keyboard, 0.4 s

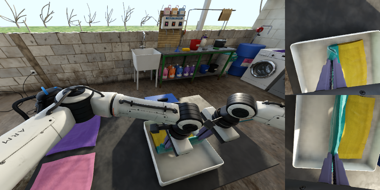R 288 456 253, -4 99 16, -23 -17 96, 5. L 113 456 211, -4 99 16, -23 -17 96, 4. Base. Head 0 37. Camera 571, 0 60 80, 100 0 0

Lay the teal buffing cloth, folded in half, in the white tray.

R> d5 f20 s17 x3 L> d4 f20 s17 k1 x2
